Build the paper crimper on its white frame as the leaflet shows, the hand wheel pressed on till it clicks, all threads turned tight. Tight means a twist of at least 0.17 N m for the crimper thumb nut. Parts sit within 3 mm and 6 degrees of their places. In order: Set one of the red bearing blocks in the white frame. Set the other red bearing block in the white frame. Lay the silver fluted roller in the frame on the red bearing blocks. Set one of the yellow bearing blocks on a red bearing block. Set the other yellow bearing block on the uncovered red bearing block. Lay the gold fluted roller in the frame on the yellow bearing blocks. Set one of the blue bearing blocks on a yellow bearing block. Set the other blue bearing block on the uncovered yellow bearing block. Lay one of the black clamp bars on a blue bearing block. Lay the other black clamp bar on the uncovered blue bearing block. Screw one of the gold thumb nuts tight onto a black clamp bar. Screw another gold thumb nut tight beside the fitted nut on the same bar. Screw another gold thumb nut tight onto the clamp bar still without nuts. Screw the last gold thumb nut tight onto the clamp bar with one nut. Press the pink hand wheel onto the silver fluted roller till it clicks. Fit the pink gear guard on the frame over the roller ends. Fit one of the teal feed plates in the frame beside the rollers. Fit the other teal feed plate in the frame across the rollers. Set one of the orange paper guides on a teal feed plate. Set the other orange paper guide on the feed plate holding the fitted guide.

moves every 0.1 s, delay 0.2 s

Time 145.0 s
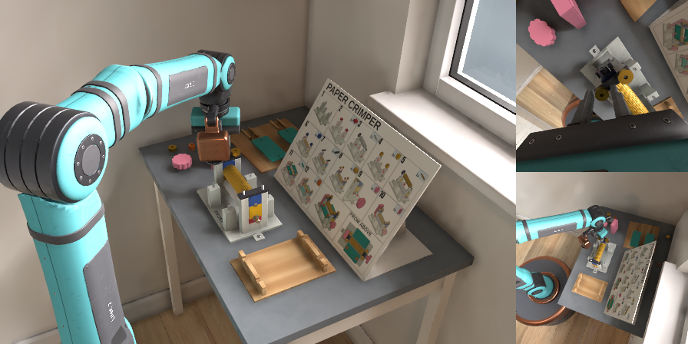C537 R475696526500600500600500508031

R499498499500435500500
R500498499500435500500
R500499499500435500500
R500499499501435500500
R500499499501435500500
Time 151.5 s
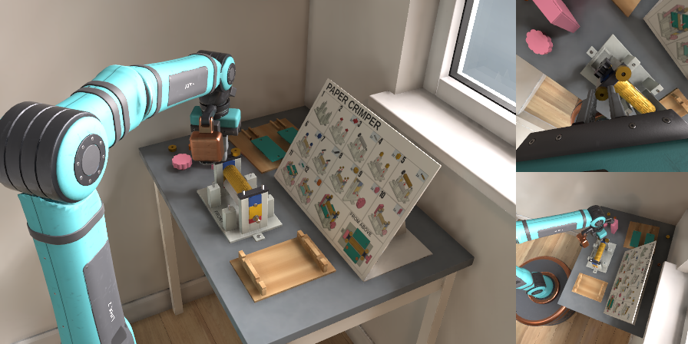C537 R475697525500600500599500485021

R500499499500477500510
R500499499500455500500
R500499499500439500500
R499498499500436500500
R499498499500435500500
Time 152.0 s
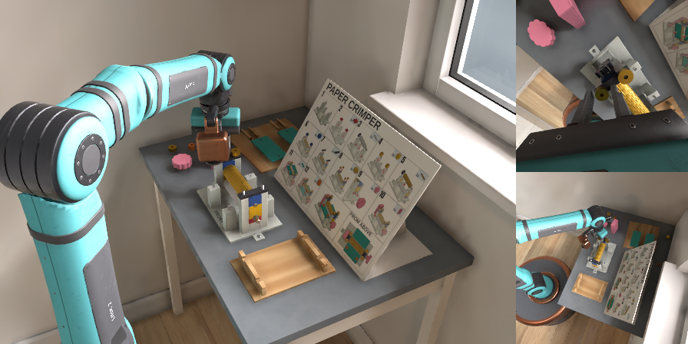C537 R475697526500600500600500507031

R500499498500435500500
R500499498500435500500
R500499498501435500500
R500498499501436500500
R500499499501436500500
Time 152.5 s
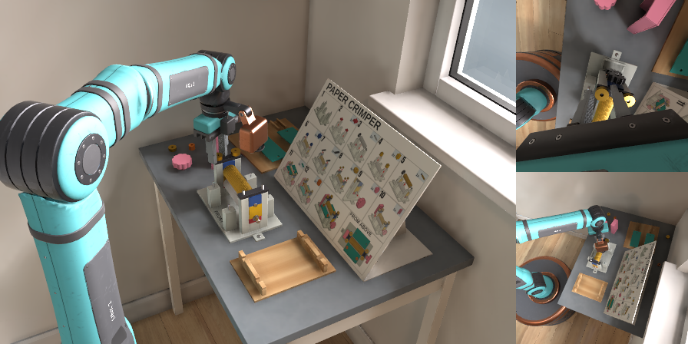C537 R475697525500600499548501588031

R500499499500436500500
R499499499500435500500
R500498499501435500500
R500498499501435500500
R500499498501436500500
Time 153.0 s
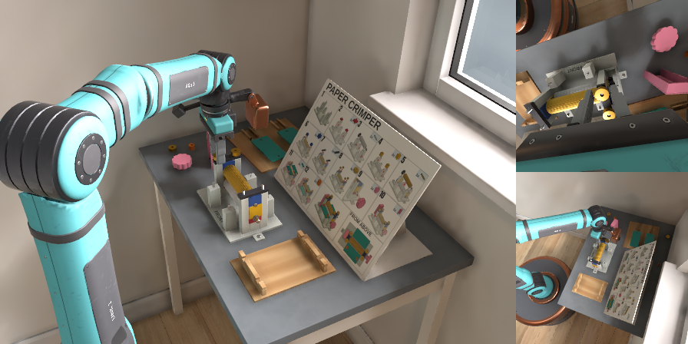C537 R475697526500600499451501587031

R500499499500436500500
R500499499500435500500
R500499499500435500500
R500499499500435501500
R500498499500436501500
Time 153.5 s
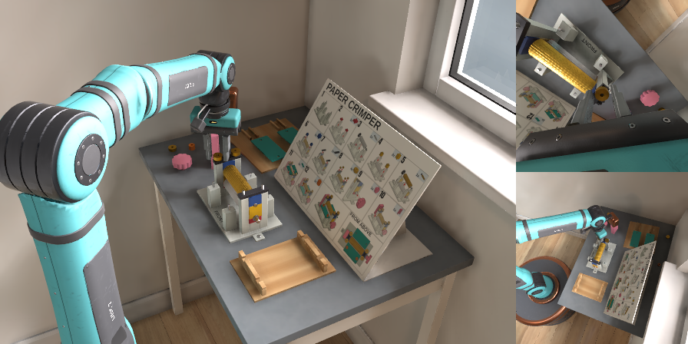C537 R475697526500600499400500506031

R500498499500436501500
R500499499500435500500
R500499499500435500500
R500499499500435500500
R500499499500436500500
